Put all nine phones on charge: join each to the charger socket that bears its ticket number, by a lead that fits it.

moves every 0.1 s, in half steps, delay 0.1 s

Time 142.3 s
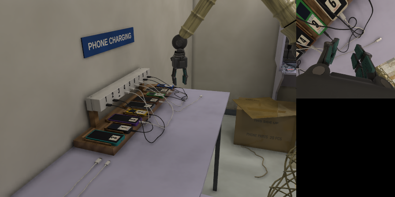C521 R548606590499600500600501501048e617452570

R611552542501566498500e501500502
R599556537501554498500
R580556530501538498500
R554546519502522499500
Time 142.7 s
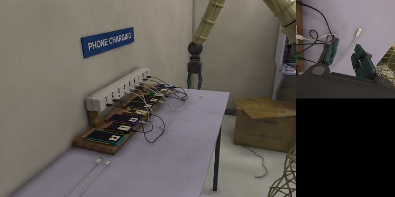C521 R571618598500600500590500457048e617453573

R530532510500508500500
R514516504
hold
hold
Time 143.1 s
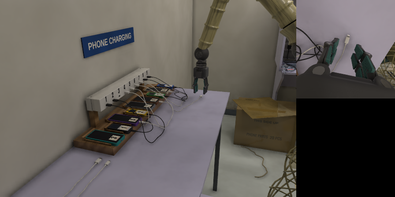C521 R577624601500600500587500451048e616456576

hold
hold
R499512498500500500472
R499524498
